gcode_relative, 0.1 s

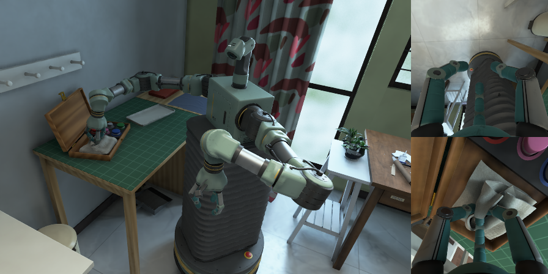R 612 -333 46, 16 -8 -98, -88 44 -18, 8, tips 0 -14 144, 7 7 144, -10 7 144. L 325 381 175, 0 0 -100, 93 -37 0, 48, tips 0 32 146, 28 -16 147, -28 -16 147. Base. Camera 656 945 817, -40 -76 -51, -91 42 8

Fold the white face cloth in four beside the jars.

T1 G91 G1 X0.0 Y0.0 Z0.0 A0.0 B0.0 C0.0 S49.0
T1 M100 (thumb) 0.0 -6.2 0.1
T1 M100 (index) 6.3 3.5 0.4
T1 M100 (middle) -6.2 3.2 0.7
T2 G91 G1 X0.0 Y0.0 Z0.0 A0.0 B0.0 C0.0 S48.3
